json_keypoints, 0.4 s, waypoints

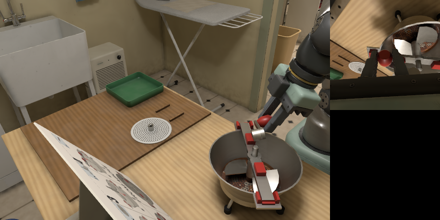R 391 -34 1006, 21 -31 -93, 59 80 -13, 26. Camera 861 205 1390, -50 -65 -57, -77 64 -7
{"arm": {"points": [365.6, 3.1, 1116.8, 377.2, -52.8, 1008.8, 404.6, -15.9, 1002.6]}}

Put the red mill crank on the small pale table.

{"arm": {"points": [365.9, 3.1, 1125.6, 380.5, -49.0, 1016.9, 402.0, -20.1, 1012.0]}}
